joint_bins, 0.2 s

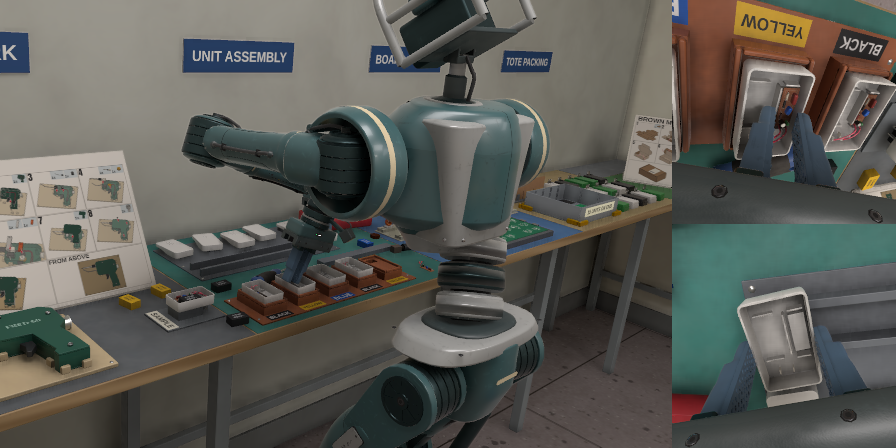R joints 88 31 -111 72 -85 69 -146, 552 -210 43, 0 0 -100, -11 99 0, 49. L joints 87 12 -112 111 -102 90 -78, 333 68 49, 8 34 -94, -2 94 34, 16. Torso joints 379. Base. Camera -705 987 618, 67 -67 -30, -68 -73 9

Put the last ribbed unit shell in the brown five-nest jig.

129 128 128 129 128 129 128 100 129 128 129 129 129 129 128 54 128 128 128 128
